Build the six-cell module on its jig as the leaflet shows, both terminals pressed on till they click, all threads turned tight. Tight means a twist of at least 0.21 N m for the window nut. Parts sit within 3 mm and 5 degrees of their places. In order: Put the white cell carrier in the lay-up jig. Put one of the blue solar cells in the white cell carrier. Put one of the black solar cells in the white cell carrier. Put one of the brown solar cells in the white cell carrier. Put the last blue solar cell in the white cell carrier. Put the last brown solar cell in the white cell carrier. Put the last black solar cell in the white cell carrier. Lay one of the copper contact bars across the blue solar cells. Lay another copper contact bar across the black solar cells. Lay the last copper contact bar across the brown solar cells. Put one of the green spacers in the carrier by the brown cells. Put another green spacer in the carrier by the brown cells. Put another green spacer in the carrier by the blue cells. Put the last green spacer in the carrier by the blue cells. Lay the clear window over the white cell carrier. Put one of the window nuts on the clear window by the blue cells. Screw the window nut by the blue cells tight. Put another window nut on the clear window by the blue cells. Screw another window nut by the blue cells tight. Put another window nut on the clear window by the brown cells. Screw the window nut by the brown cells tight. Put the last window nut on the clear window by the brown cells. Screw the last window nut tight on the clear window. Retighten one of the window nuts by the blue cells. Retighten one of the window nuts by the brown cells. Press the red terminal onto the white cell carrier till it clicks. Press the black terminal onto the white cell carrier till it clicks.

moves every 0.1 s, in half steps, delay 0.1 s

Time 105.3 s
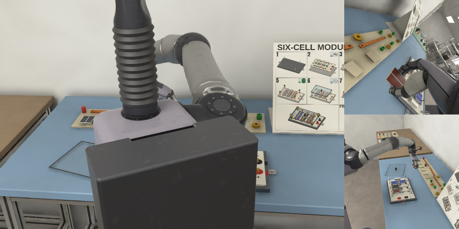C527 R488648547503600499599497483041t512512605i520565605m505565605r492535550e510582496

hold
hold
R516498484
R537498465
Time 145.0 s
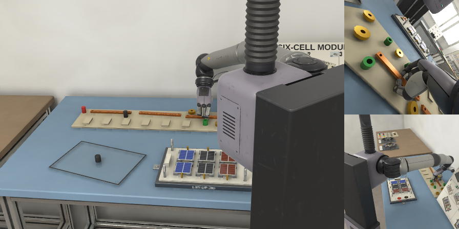C527 R524673579500600500484500401002t514529590i515550591m505536557r492534551e564603547

Rm500500497r500500498
Rr500500498
hold
R501492498m500501498r500501498
R501484498
R500468500
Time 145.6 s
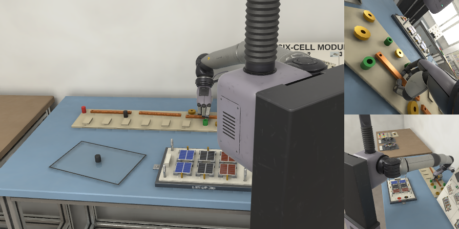C527 R524673579500600500484500401002t514528590i515549591m505537554r492535548e564602547

R498448496t501504498m500501499r499501499
R497420491500498500500
R494396481500492500500
R489386456500476500500
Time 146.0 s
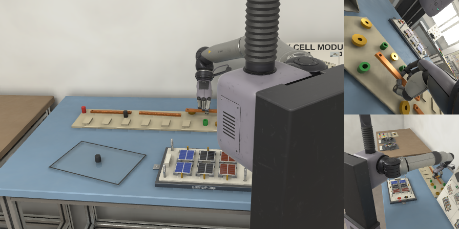C527 R524663579500600500485500401003t515528590i515549591m505538553r491536547e567596548

R481392426500458500500
R472420396500440500500
R466448377500428500500
R463474367500422500500
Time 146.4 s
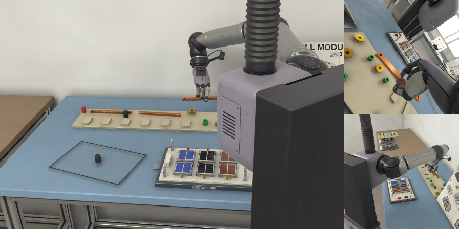C527 R520649566500600501512501401003t515528590i515549591m505538553r491536547e571585547

R462488362498420499500
R461496359498420499500
R461498359498418499500
R463498360498418499500
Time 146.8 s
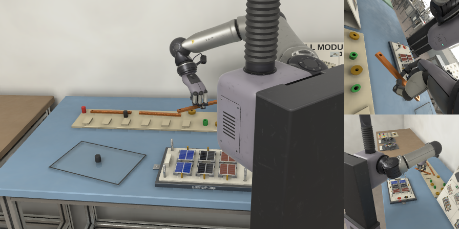C527 R514648545500600500552500415003t515528590i515549591m505538553r491536547e566580546

R463498360500418500500
R463498360500420500500
R463500360500420500500
R462506362498420499500
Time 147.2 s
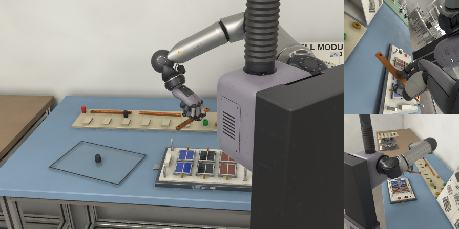C527 R508648523500600501584500445003t515528590i515549591m505538553r491536547e554577542

R463520367498422499500
R471550390498436499500
R480578420499454502500
R490586454499474502500
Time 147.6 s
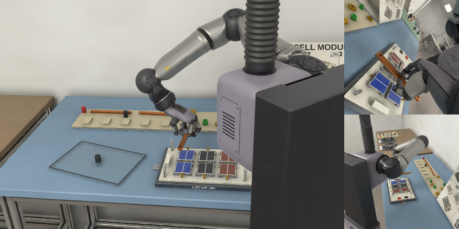C527 R503654505501600501598500480003t515528590i515549591m505538553r491536547e538579536

R496576478
R498548492
R499524497
hold
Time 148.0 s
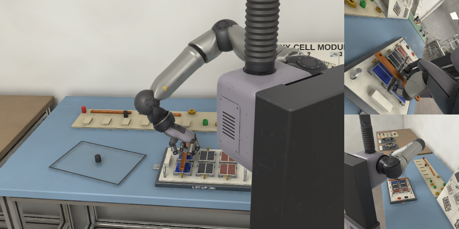C527 R502664503500600500599500485003t515528590i515549591m505538553r491536547e534585535

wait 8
R500500500
hold
hold
hold
hold
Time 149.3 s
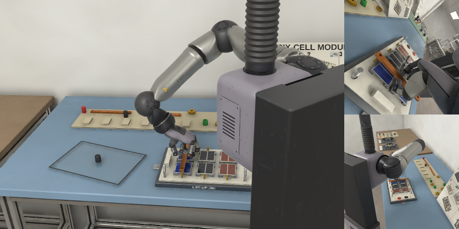C527 R502664503500600500599500485003t515528590i515549591m505538553r491536547e534585535

hold
R499502497
R498504496501498498500
hold
R498502499
R500502500
